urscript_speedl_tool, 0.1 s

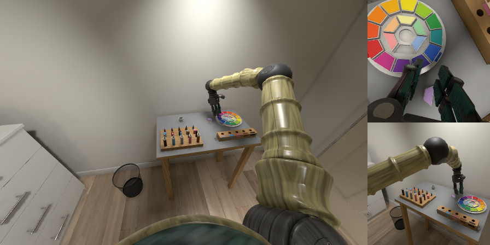R 280 578 860, 31 93 -22, -56 -1 -83, 32. Camera 666, 0 62 78, 100 0 0

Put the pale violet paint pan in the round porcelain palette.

speedl(in_tool([-0.123, 0.042, 0.017, 0.13, 0.01, -0.33]), a=5)
rq_move(182)
